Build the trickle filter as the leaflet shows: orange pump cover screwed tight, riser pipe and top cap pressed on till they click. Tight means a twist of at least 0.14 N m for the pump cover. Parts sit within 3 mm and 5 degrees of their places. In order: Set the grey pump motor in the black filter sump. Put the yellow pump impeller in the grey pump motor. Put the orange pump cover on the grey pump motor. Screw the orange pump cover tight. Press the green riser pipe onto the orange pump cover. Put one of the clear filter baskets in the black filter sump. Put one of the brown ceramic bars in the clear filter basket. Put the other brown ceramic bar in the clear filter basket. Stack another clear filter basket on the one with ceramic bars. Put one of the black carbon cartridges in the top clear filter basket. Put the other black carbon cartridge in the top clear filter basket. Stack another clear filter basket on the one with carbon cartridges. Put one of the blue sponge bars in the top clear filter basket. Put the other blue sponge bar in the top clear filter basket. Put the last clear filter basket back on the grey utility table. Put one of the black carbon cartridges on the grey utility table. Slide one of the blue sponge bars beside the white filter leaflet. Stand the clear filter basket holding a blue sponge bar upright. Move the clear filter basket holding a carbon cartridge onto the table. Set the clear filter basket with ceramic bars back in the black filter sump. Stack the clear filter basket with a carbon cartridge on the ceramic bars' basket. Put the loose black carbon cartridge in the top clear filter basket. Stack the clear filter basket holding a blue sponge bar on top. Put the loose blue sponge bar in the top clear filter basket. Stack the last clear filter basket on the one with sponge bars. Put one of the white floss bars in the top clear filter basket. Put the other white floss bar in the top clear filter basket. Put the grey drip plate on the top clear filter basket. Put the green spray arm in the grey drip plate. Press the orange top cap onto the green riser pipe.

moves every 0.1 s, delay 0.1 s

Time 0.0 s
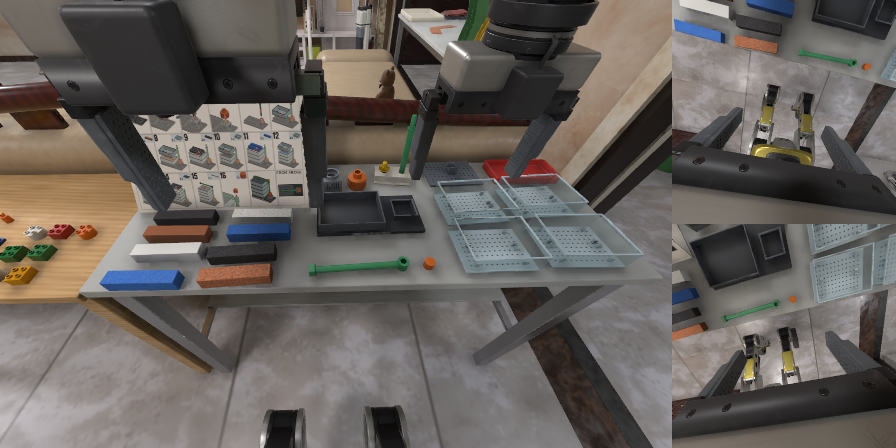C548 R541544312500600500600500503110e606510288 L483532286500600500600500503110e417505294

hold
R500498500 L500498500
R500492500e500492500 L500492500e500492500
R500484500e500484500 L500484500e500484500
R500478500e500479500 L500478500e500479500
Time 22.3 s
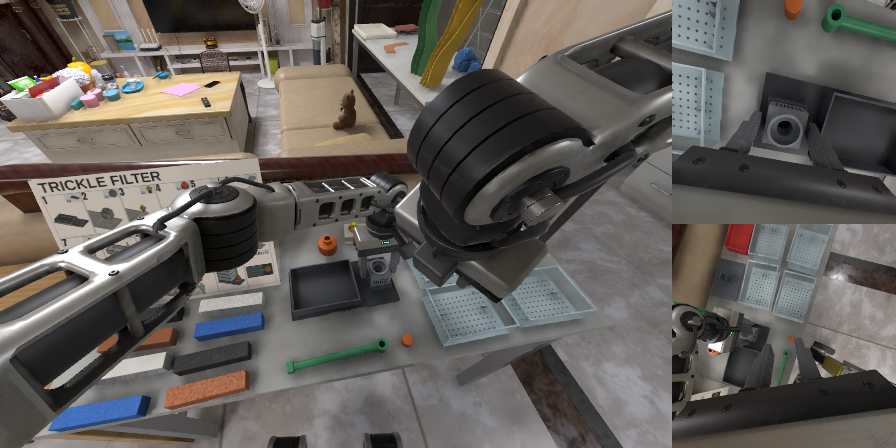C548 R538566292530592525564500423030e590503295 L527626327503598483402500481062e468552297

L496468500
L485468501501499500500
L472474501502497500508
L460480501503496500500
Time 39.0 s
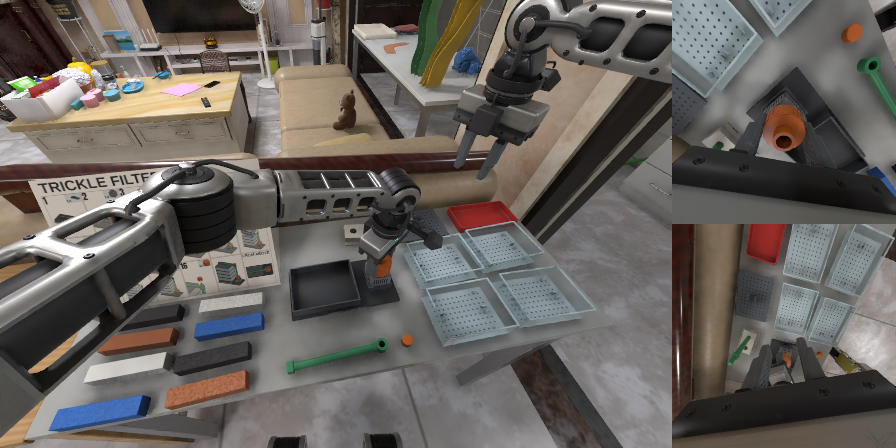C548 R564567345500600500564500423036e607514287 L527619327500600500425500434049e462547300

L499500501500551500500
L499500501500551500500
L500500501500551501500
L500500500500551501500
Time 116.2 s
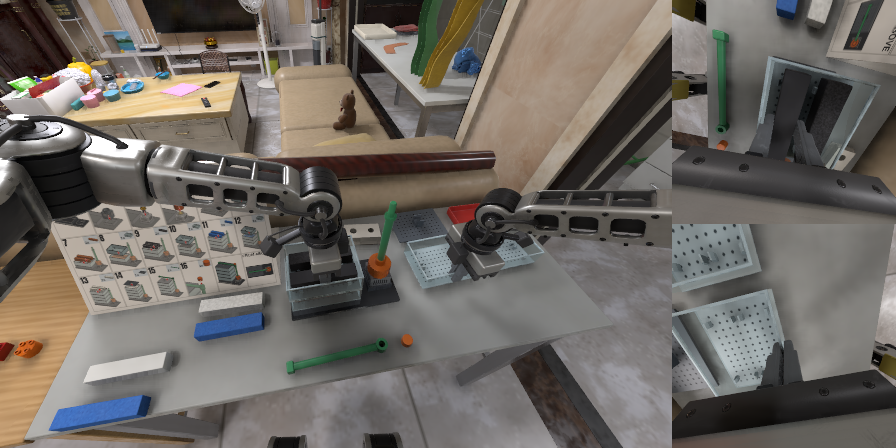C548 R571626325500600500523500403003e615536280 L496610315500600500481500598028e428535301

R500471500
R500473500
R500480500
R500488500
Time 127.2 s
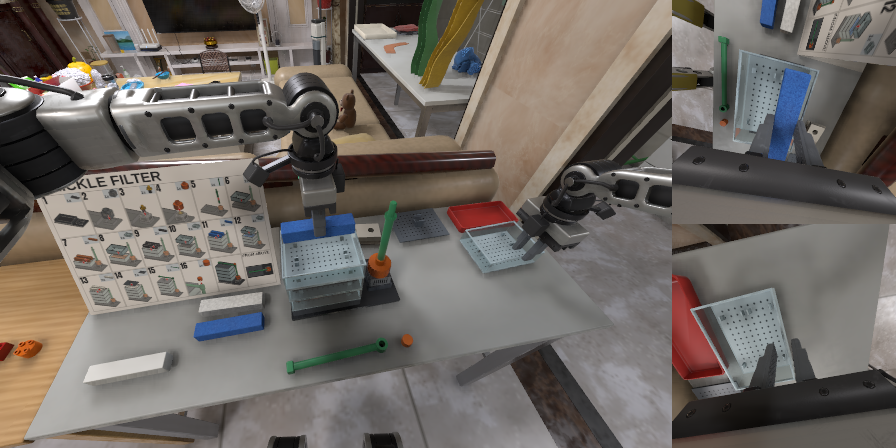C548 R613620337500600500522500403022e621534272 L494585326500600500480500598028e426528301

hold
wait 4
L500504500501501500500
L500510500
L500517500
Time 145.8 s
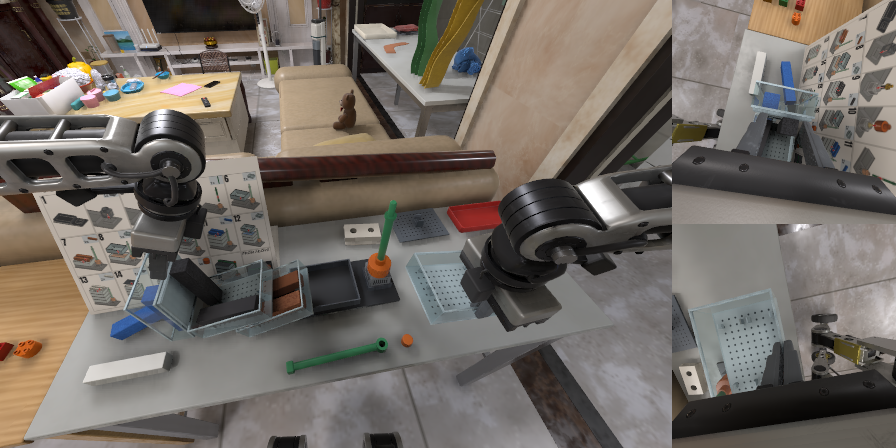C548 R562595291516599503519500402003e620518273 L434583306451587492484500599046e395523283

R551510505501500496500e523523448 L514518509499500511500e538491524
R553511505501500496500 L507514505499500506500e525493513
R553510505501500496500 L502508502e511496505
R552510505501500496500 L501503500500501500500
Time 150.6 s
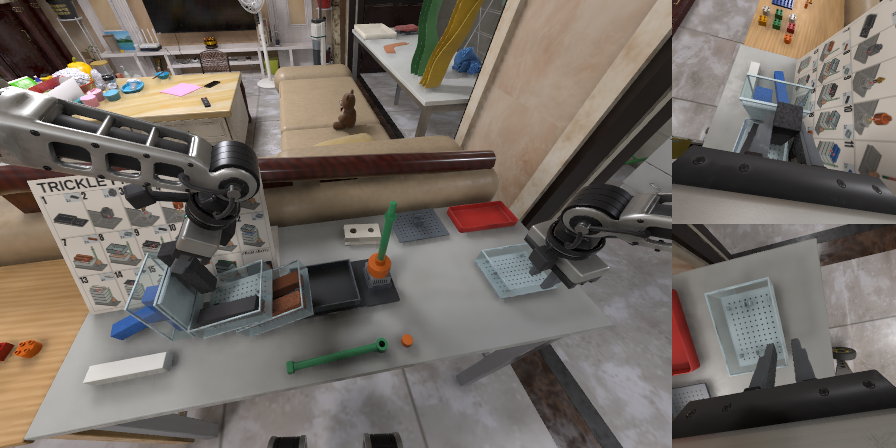C548 R607613315523597505520501402022e629528257 L434586309437577489483500599028e408513292

R461476485497499513500 L500491500
R466478487497500511500
R476484490498500508500
R485491494499500505500
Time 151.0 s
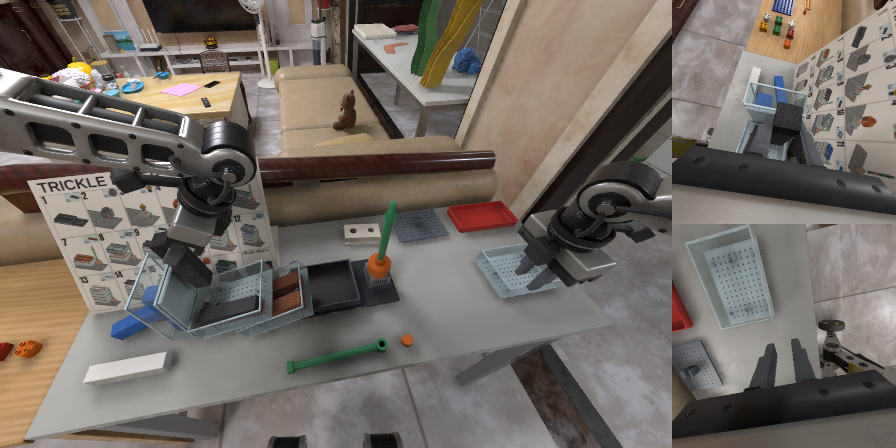C548 R591602309505600501520500402022e630527252 L435582309437577489483500599028e408511291

R493496498
hold
hold
hold
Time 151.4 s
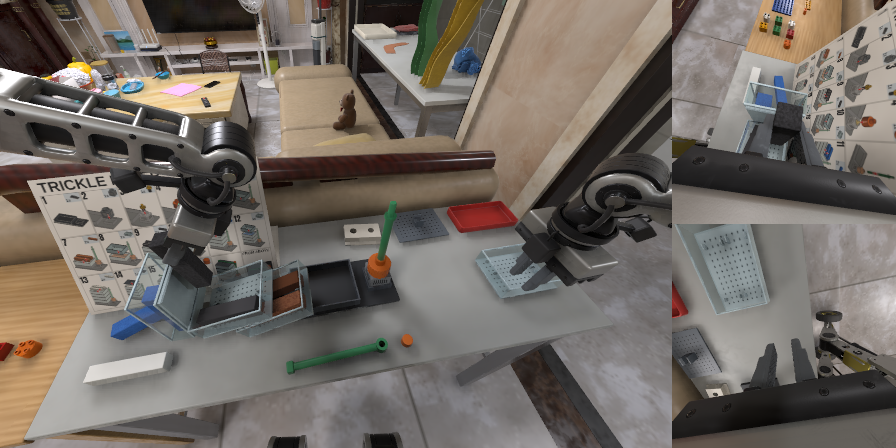C548 R587599307500600500520500402022e630527252 L435582309437577489483500599028e408511291

L504499495
L508497488e505494501
L514494476500500501500e511484502
L520491466e516483504
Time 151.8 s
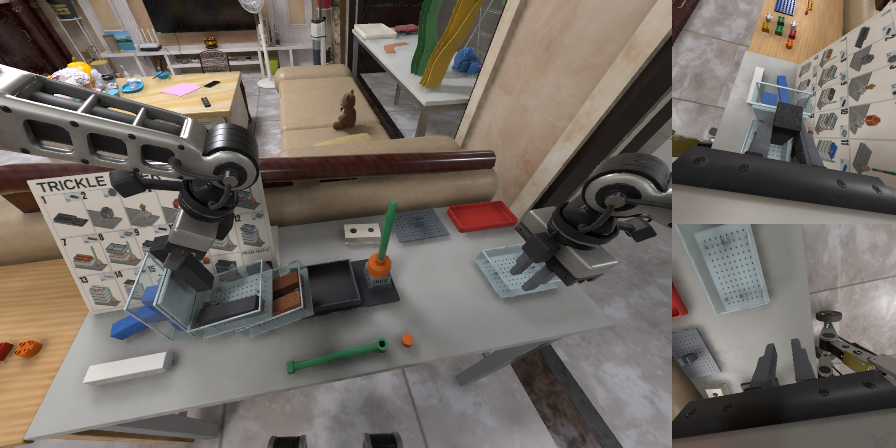C548 R587599307500600500520500402022e630527252 L437581306437577489483500599028e409510291

L524489458e519486505
L527490455e525480505
L532495458500500495500e526483505
L535500464501500490500
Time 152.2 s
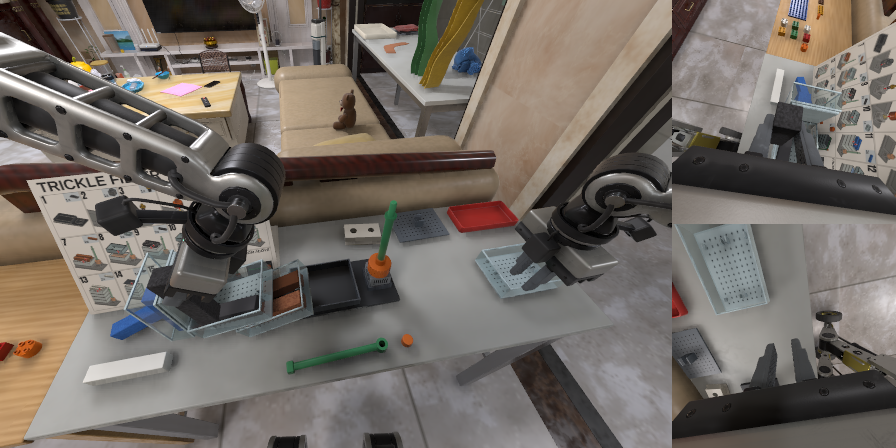C548 R587599307500600500520500402022e630527252 L448577288437577490484499599028e417502293

L532508478502499485500
L528514493502499482500
L525516501502500481500e486516501
L524516503503500481500e484518500
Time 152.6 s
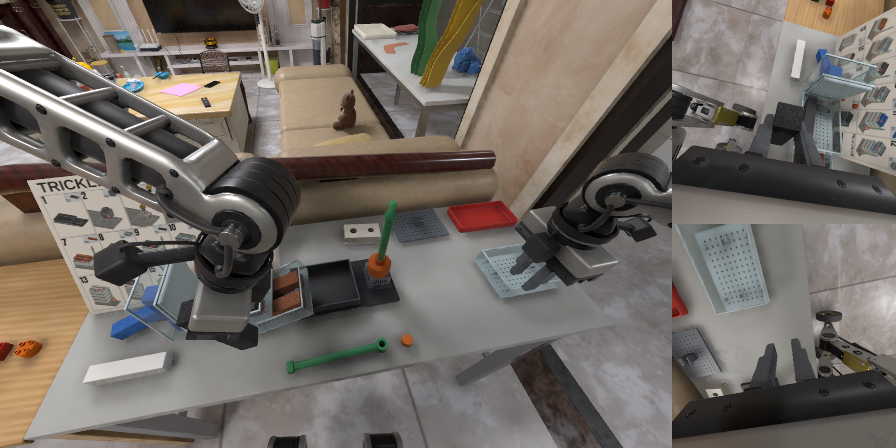C548 R587599307500600500520500402022e630527252 L461581280455589493483500599028e421502295

L524516504503500481500
L524515504503500481500
L524515504503500481500
L524514504503500481500
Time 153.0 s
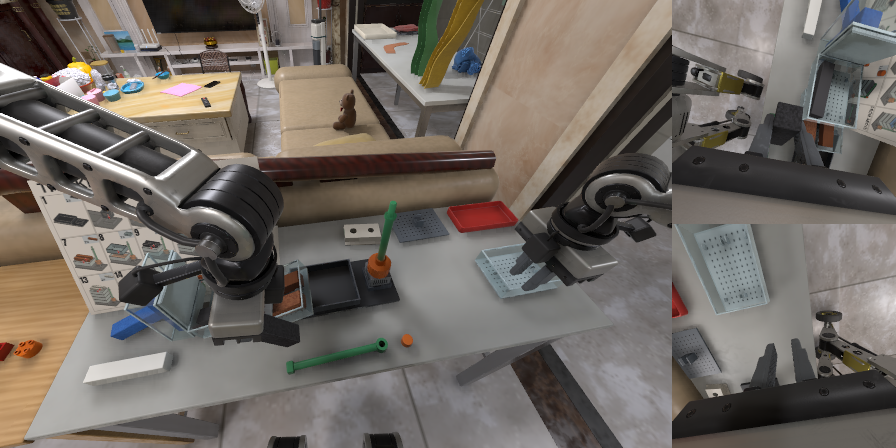C548 R587599307500600500520500402022e630527252 L471588282482598497483500599028e415509294

L524514504503500480500
L524514504504500480500
L523514503504500481500
L523513503503500481500
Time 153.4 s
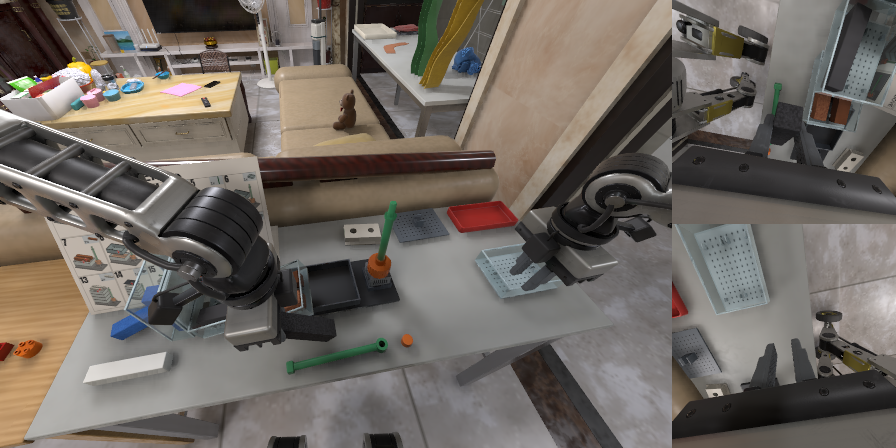C548 R587599307500600500520500402022e630527252 L482594284511599502483500599028e408517293

L523513504503500481500
L523513504503500481500e487522493
L520513503503500481500
L514514502503500482500
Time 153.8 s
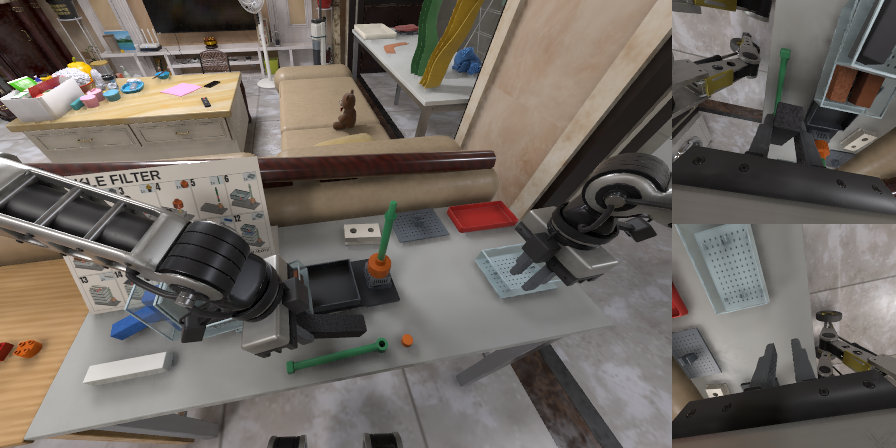C548 R587599307500600500520500402022e630527252 L492599285538592506483500599028e403527290

L496520498503500483500
L477525494503500485500
L462525489502500489500
R500500499 L455523488501500494500e462501444
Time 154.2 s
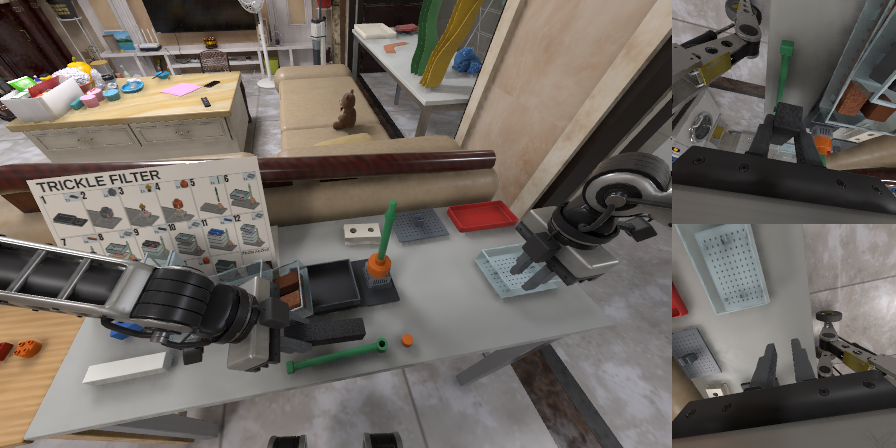C548 R587599307500600500520500402022e630527252 L488608284559580510484500599028e391538277

L452522488501500496500e469498442
L453522488500500497500e477497446
L459520490500500497500e484494457
L465517491501501497500
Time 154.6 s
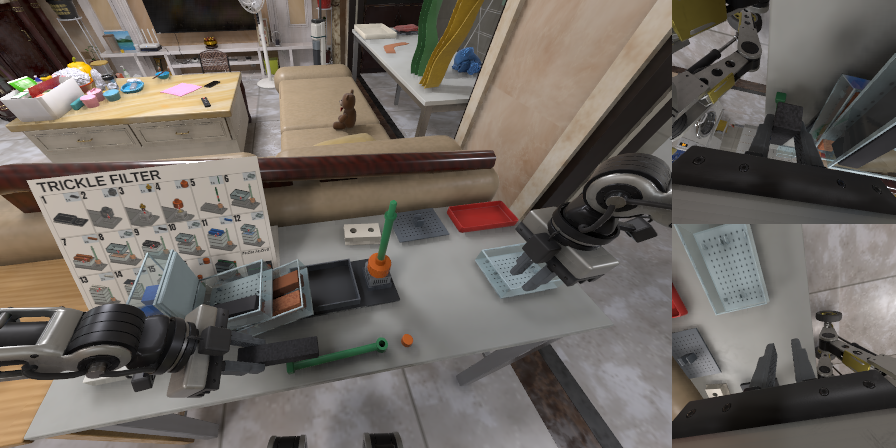C548 R587599307500600500520500402022e630527252 L468618279563576511483500599028e377538253

L468515492501501498500
L468515493501500498500
L468515492501500497500
L477517494e499504485
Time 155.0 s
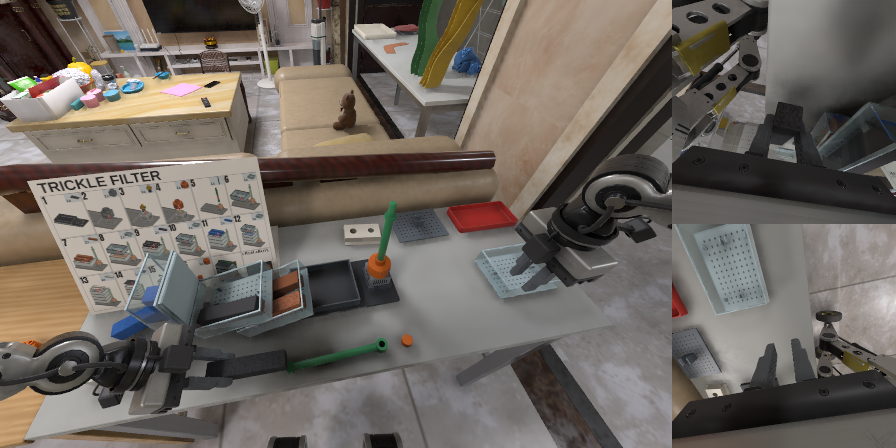C548 R587600307500600500520500402022e630527252 L453625275566574512483500599028e373535241

L488520497
L496518499
L499512501
L500507500
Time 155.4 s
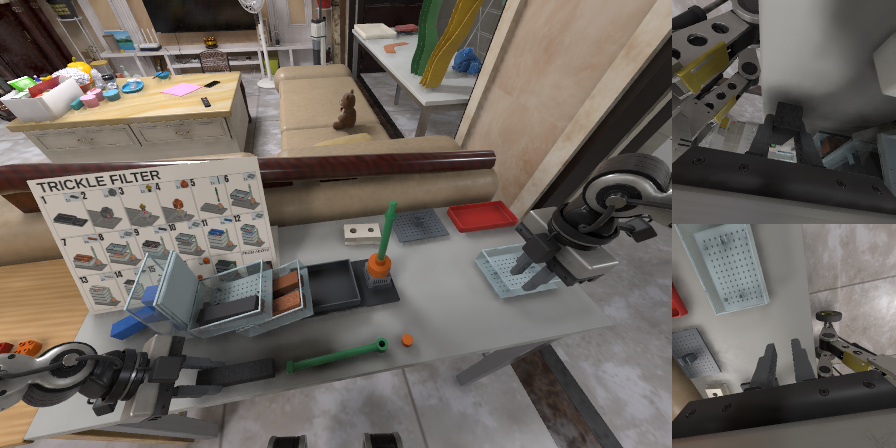C548 R587599307500600500520500402022e630527252 L448632274567573512483499599028e373537239

hold
hold
L500501500500500500514
hold
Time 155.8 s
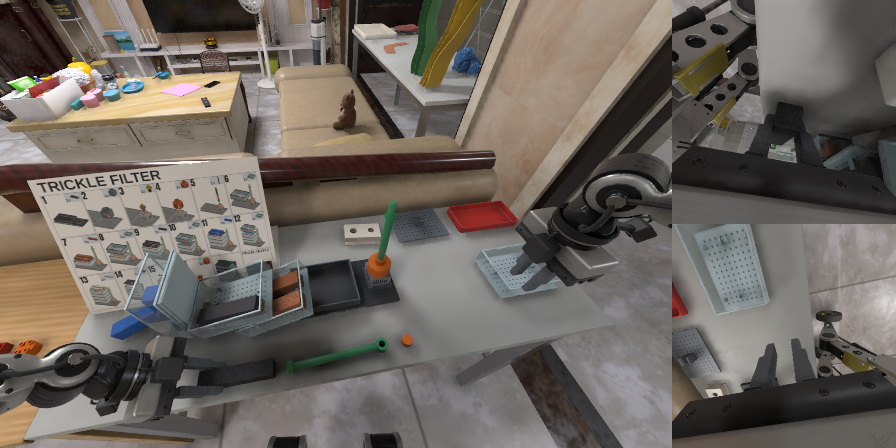C548 R587599307500600500520500402022e630527252 L449633274568573512483499599030e374538240

hold
hold
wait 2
L496495499
L492490498
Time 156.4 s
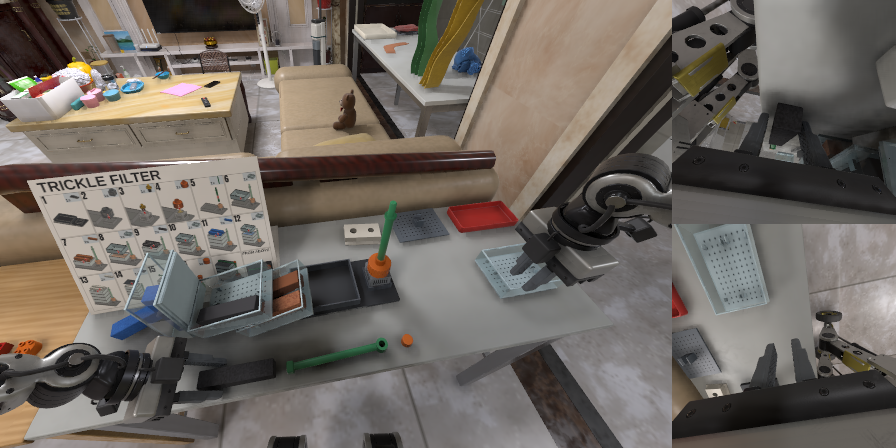C548 R587599307500600500520500402022e630527252 L449633274568573512483499599042e374538240

L485483497
L479478496500500499500
L469475494500498497500
L462475493501496496500
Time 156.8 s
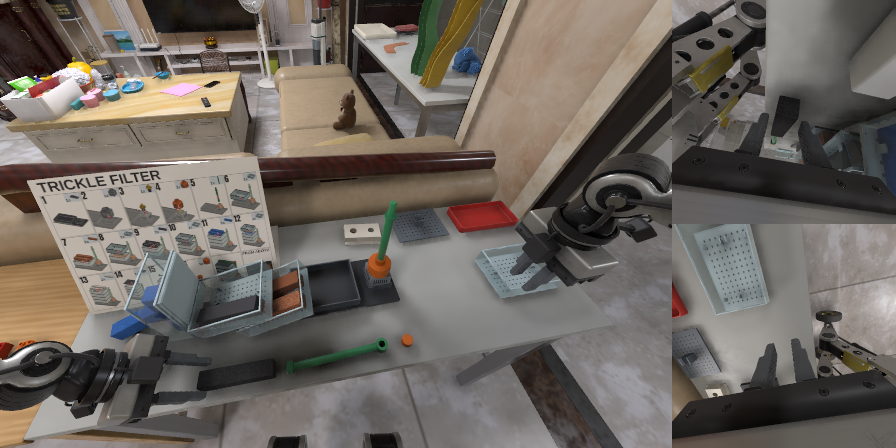C548 R587599307500600500520500402022e630527252 L442627273568573512483499599042e372533231

L455481498500495499500
L452488505498494504500
L453496514495494510500
L456503519493494514500e500501501
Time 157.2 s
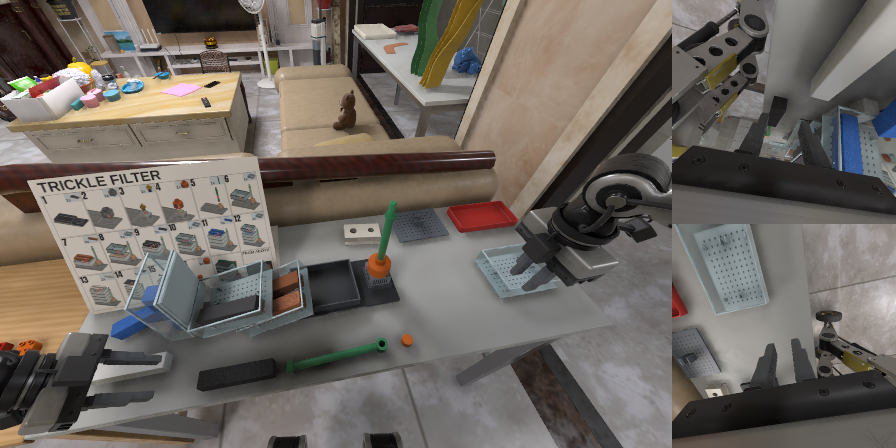C548 R587599307500600500520500402022e630527252 L424618272567573517476500597042e373524217

L458506521493494515500
L459505523493494514500
L462502528493493512500
L466498535495493510500
